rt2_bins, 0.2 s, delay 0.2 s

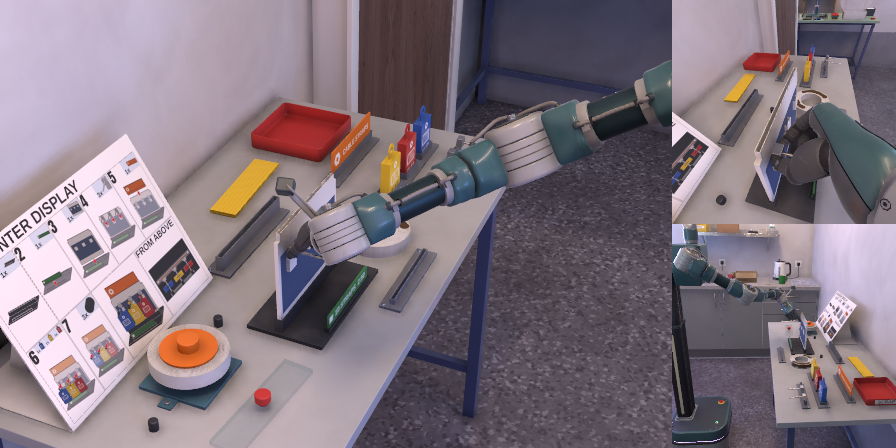R 671 10 937, 62 -8 -78, -5 -100 6, 3, tips 15 35 124, 16 61 125, 7 45 63, -10 42 56, -22 41 51. Base. Camera 49 1245 1893, 34 -76 -55, -91 -41 0

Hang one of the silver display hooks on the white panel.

0 128 128 128 128 128 128 240 127 119 130 127 138 131 128 128 128 128 127 128 128 128 128 128 128 128
